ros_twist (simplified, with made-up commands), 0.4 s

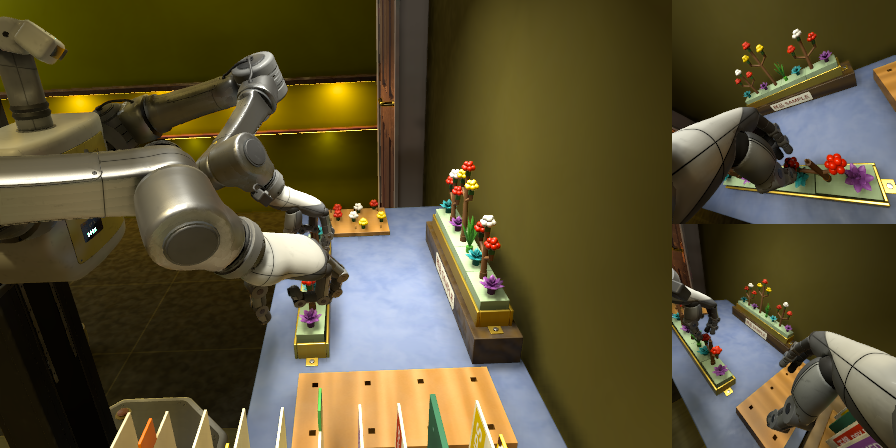R 569 -387 230, -6 33 -94, 91 40 8, 69, tips 12 9 134, 26 93 136, 7 93 135, -11 43 71. L 570 -101 148, 0 -1 -100, -88 -47 0, 22, tips 16 -32 135, 26 -70 136, 6 -71 135, -11 -43 70. Base. Camera 640 -918 586, -2 91 -42, 100 0 -5

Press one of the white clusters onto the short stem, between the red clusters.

right_twist: {linear: {x: 0.000, y: 0.000, z: 0.000}, angular: {x: 0.00, y: 0.00, z: 0.00}}
right_gripper: {position: 0.069}
right_thumb: {thumb_x: 0.000, thumb_y: 0.000, thumb_z: 0.000}
right_index: {index_x: 0.000, index_y: 0.000, index_z: 0.000}
right_middle: {middle_x: 0.000, middle_y: 0.000, middle_z: 0.000}
right_ring: {ring_x: 0.000, ring_y: 0.000, ring_z: 0.000}
left_twist: {linear: {x: 0.000, y: 0.002, z: 0.013}, angular: {x: 0.00, y: 0.00, z: 0.00}}
left_gripper: {position: 0.021}
left_thumb: {thumb_x: 0.000, thumb_y: 0.000, thumb_z: 0.000}
left_index: {index_x: 0.000, index_y: 0.000, index_z: 0.000}
left_middle: {middle_x: 0.000, middle_y: 0.000, middle_z: 0.000}
left_ring: {ring_x: 0.000, ring_y: 0.000, ring_z: 0.003}
cmd_vel: {linear: {x: 0.000, y: 0.000}, angular: {z: 0.000}}
